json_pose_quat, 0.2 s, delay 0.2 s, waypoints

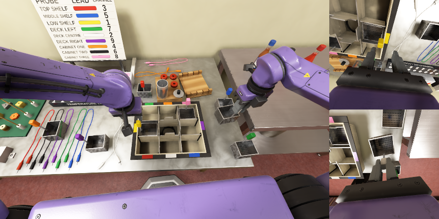R 374 -327 181, 0 0 -100, 11 -99 0, 16. L 385 88 172, 18 -1 -98, 6 100 0, 46. Base. Head -6 57. Camera 119 -9 621, 54 -5 -84, -10 -100 0
{"right": {"position": [0.374, -0.327, 0.181], "rotation": [0.001, 0.998, 0.057, 0.001], "gripper": 0.016}, "left": {"position": [0.385, 0.088, 0.172], "rotation": [0.092, 0.028, 0.995, -0.001], "gripper": 0.046}, "base": [0.000, 0.000, 0.000], "head": [-0.100, 1.000]}

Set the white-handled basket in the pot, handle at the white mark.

{"right": {"position": [0.370, -0.233, 0.236], "rotation": [0.001, 0.998, 0.062, 0.000], "gripper": 0.000}, "left": {"position": [0.409, 0.195, 0.184], "rotation": [0.101, 0.032, 0.994, -0.003]}, "head": [-0.101, 0.999]}
